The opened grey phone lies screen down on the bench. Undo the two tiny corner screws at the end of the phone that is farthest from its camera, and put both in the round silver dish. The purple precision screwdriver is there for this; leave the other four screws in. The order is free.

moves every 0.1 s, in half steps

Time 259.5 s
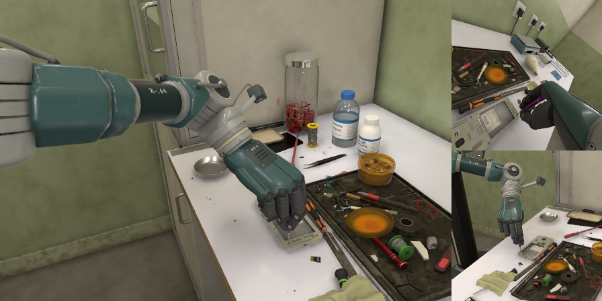C529 R517600366514599497578487439000t515540624i524555626m506551624r490541561l479540555e448526321

R494504494498420501500
R496506493498420501500
R496506493500422500500e450500435
R496506493500422500500
R497506495498420501500
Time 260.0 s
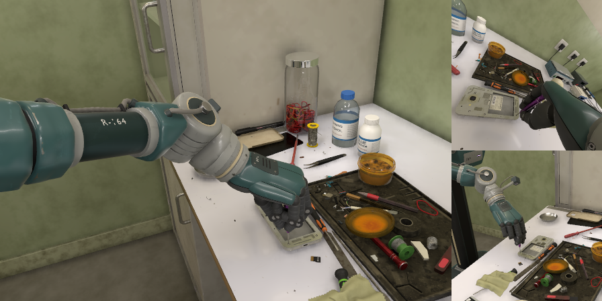C529 R517599366513599505599487494000t515540624i524555626m506551624r490541561l479540555e437526304

R497508495498422501500
R497506495500434500500e483486485
R499506494500448500500
R500506496500456500500
R500506496500456500500
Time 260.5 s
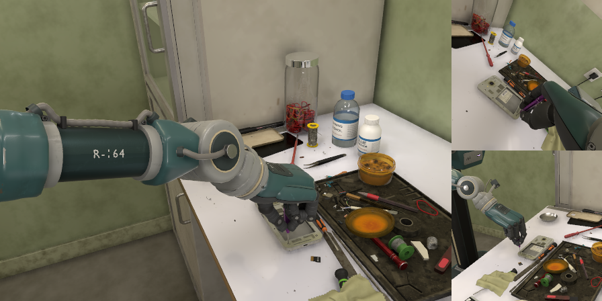C529 R517599365508599511586487549000t515540624i525556626m506551624r490541561l479540555e433523300

R500506496500456500500e501528497
R501506497498456501500e500546496
R499506498498454501500
R499508498498444501500
R499508498500430500500
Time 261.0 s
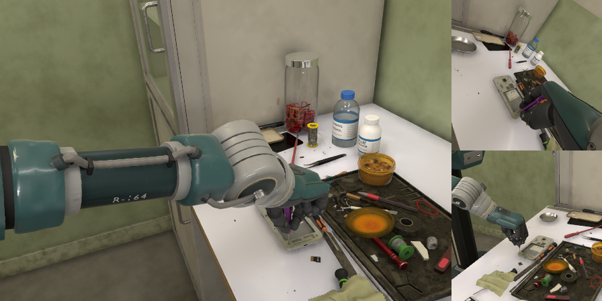C529 R518599364503599513559488580000t515540624i525556626m506551624r490541561l479540555e434531301

R499508498500422500500e538550545
R500506500500420500500e549544563
R500506500500432500500
R498506501500448500500
R496506500500470500500
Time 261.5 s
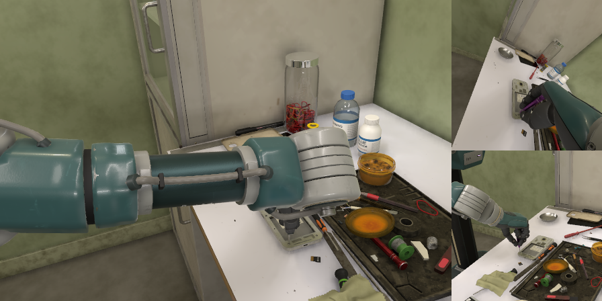C529 R519599364496599513508487599000t515540624i525556626m506551624r490541561l479540555e444539314

R496506500498486501500
hold
hold
hold
hold
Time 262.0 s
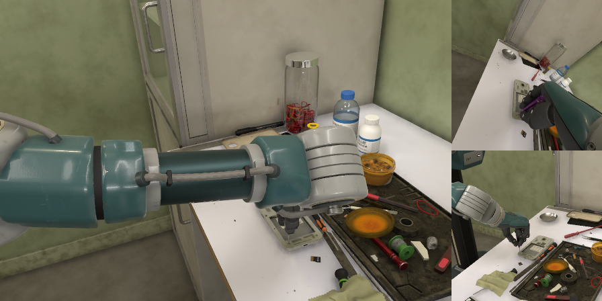C529 R519599364495599513505487599000t515540624i524556626m506551624r490541561l479540555e446540316

hold
hold
R497498502
R497492502500502500500
R497490502500520500500
R494490501500542500500
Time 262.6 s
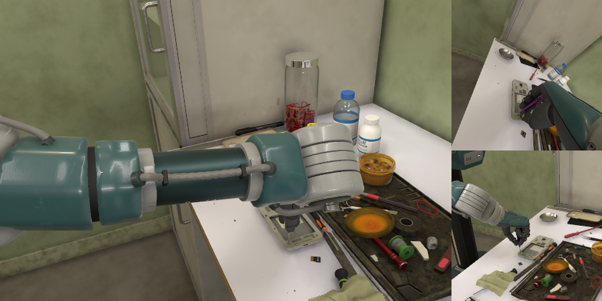C529 R519598364496599513513487598000t515540624i525556626m506551625r490541561l479540555e444539314

R493492500499566498500e449478430
R491496501499582498500e447470431
R492496503500580500500e454468446
R493498504502566499500e469472465
R496498505502556499500
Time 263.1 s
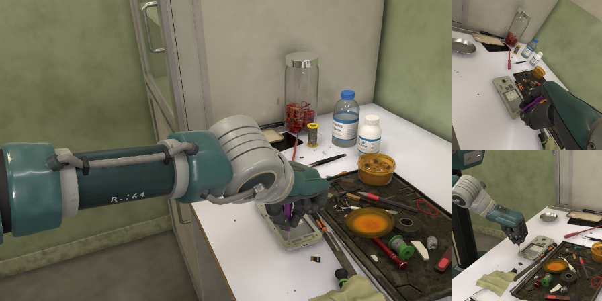C529 R518598364505599512567488573000t515540624i525556626m506551625r490541561l479540555e433532300

R495498503500552500500
R493498504500552500500
R495498503500550500500e497476499
R496498505502550499500
R496498505500550500500
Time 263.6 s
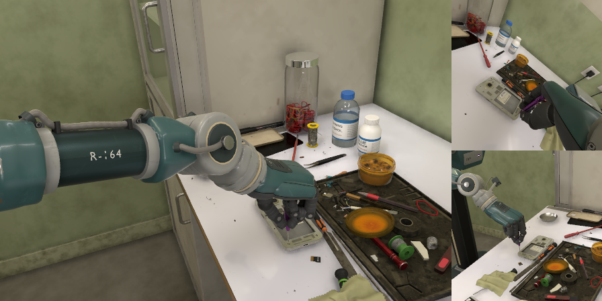C529 R517598365509599510592488538000t515540624i525556626m506551625r490541561l479540555e431527299

R496498505500556500500
R498498504500570500500e525502525
R499498506502582499500
R498498508501592497500
R498498508500600500500e563498578
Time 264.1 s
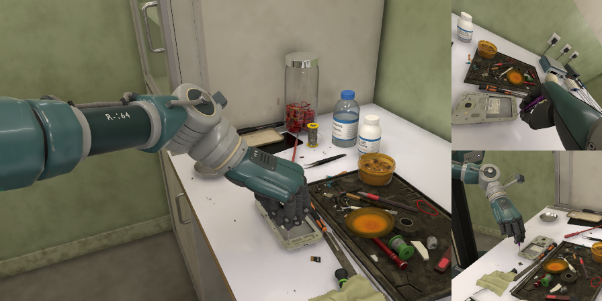C529 R517598366514599502596487473000t515540624i525556626m506551625r490541561l479540555e438527305

R501498509500604500500
R503498508500606500500e565500603
R500500507498606501500e558508608
R500498504499606503500
R500498504501606502500e541520611
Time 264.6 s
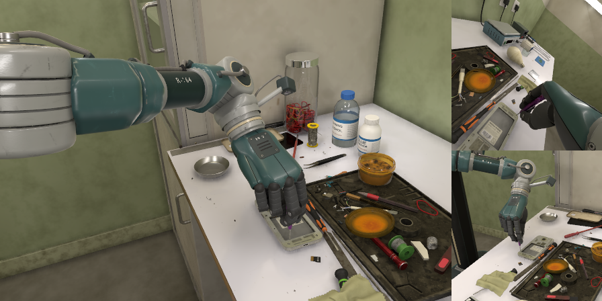C529 R518598366510599491538488408000t515540624i525556626m506551625r490541561l479540555e453528330

R500500504501604502500
R503496505500598500500
R502498503501594502500
R501500502501580502500
R500498500500564500500
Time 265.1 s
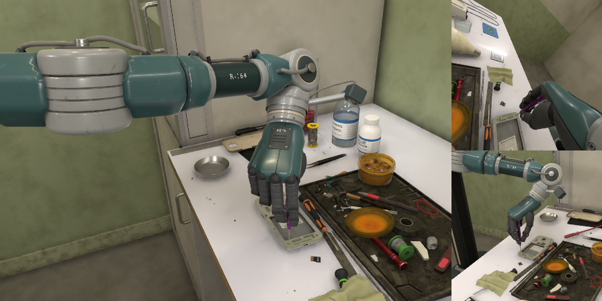C529 R519598367500599487461488409000t515540624i525556626m506551625r490541561l479540555e458536355

R497498499
R494498499499502498500e504496510
R494498499500488500500
R496496498
hold
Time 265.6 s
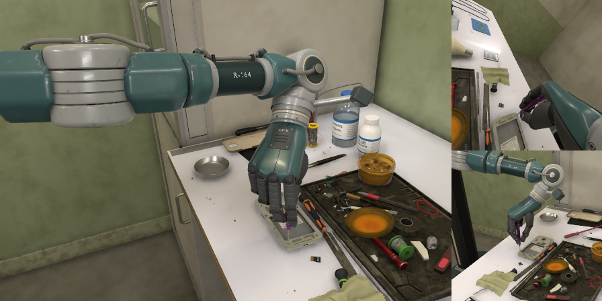C529 R519598367499599487457488411000t515540624i525556626m506551625r490541561l479540555e458536359

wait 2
R497502499
R496506498
R497506499
R497504499
R497502499
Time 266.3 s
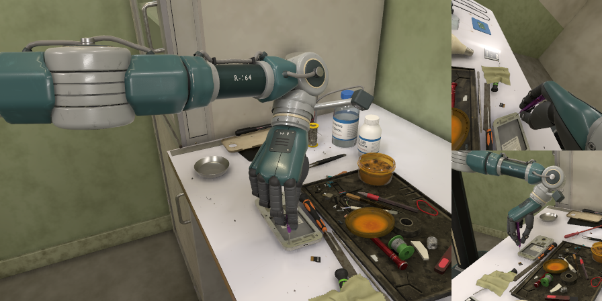C529 R519599366499599487457488411000t515540624i525556626m506551625r490541561l479540555e458537359

R496504500
hold
hold
hold
R497504502500484500500
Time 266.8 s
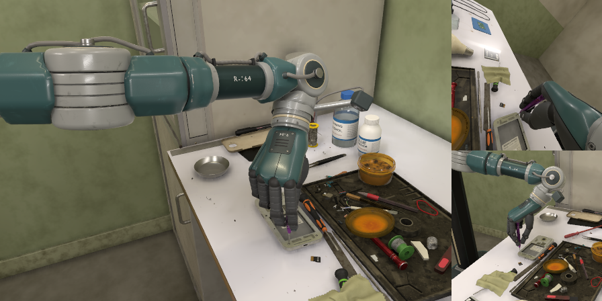C529 R519599366499599487457488411000t515540624i525556626m506551624r490541561l479540555e458537359

R495504503500466500500
R494504501500446500500
R493504500500432500500
R493504500500422500500
R490504499500420500500
